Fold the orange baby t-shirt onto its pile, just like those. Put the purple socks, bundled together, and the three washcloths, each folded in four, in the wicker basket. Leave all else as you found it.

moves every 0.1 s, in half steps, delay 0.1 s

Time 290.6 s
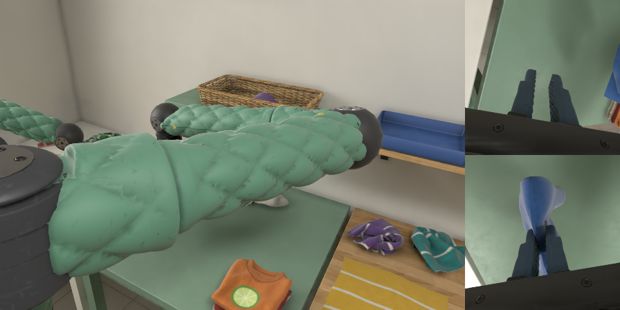C528 R461644472505600508586500449010e555565390 L409661487559581501577444468014e261568476

L537504463490490467496
L541504461489492465500
L543502460487492466500
L541502461489492470500e513550500
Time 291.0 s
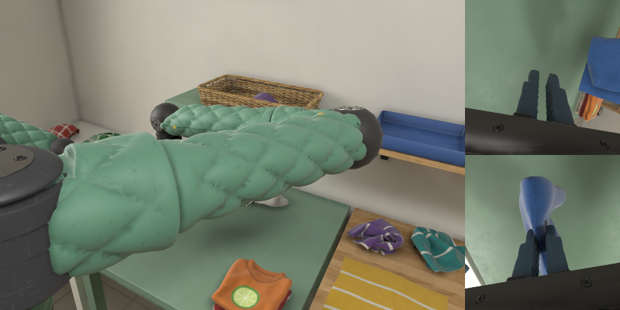C528 R461644472505600508586500449010e555565390 L416662480575567500565427477011e260574474

L538502465491494473500e515552499
L539502467490494476496e514564493
L535502468492494480500e512568487
L534502469492494480500e512570485
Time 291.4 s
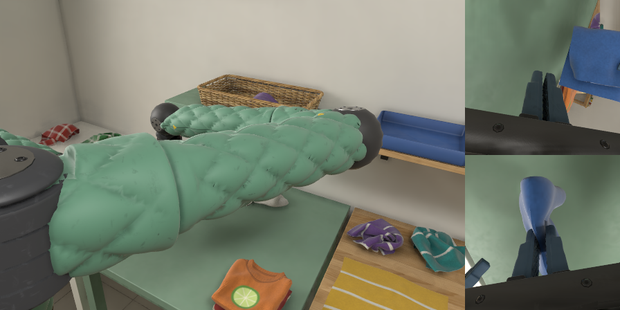C528 R461644472505600508586500449010e555565390 L426664473587549499548413487003e261590471

L535500471492496480495
L536502470492496480500
L539502471489494479500
L534502474490496480500
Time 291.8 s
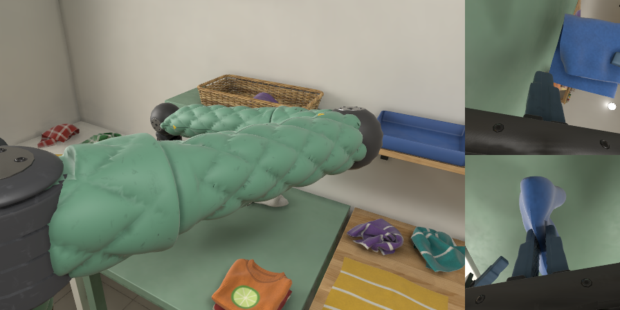C528 R461644472505600508586500449010e555565390 L432664468593537499537407493000e262602467

L528498479494496485500
L518498486497498490500
hold
hold
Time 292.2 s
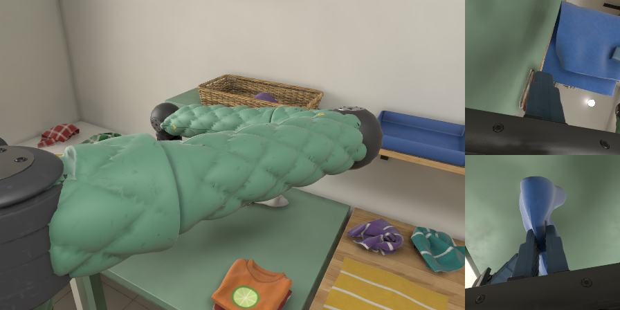C528 R461644472505600508586500449010e555565390 L438665464597526499526403500000e264617459

hold
L504498495
L512498494
L520498492500498500500
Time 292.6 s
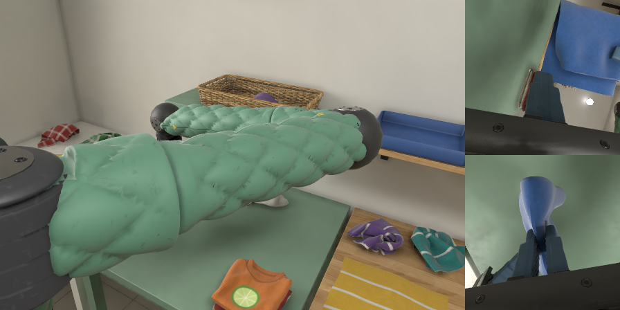C528 R461644472505600508586500449010e555565390 L439665464597526499526403500000e264617459

L527496491
L534496487e535516516
L537496488e539514518
L537496485e539522514
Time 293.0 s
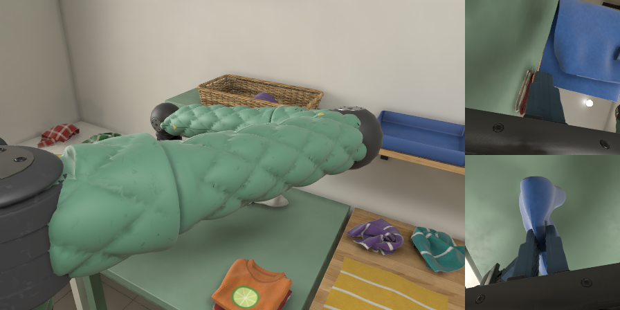C528 R461644472505600508586500449010e555565390 L446665462597526500526403500000e270623460

L536498482
L535496480
L534494483
L536492482
